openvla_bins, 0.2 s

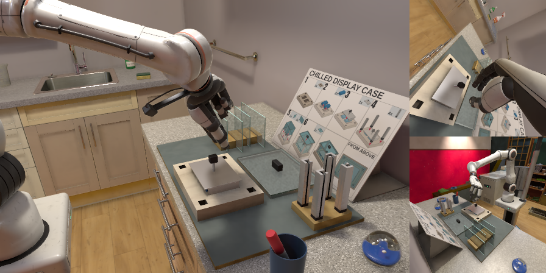R 42 4 809, 49 75 45, -22 -39 89, 29, tips 22 41 177, 34 92 178, 10 92 178, -14 58 87, -31 56 78. Base. Camera 1430, -6 -91 -42

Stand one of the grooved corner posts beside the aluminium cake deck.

148 128 117 126 155 136 58 128 128 128 128 128 128 128 128 128 128 128 130 129 127 129 128 128 128
